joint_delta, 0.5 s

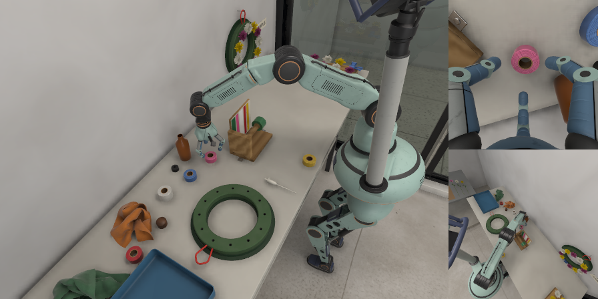R joints -29 49 64 -10 61 9, 554 289 921, 3 -9 -100, 91 42 -1, 75, tips 0 -45 146, 39 22 147, -39 23 147. Torso joints 285. Base. Camera -64 995 1805, 44 -57 -69, -84 -53 -9

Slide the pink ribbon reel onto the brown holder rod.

R501513498500489501501t500499500i500500500m500500500 B500500500
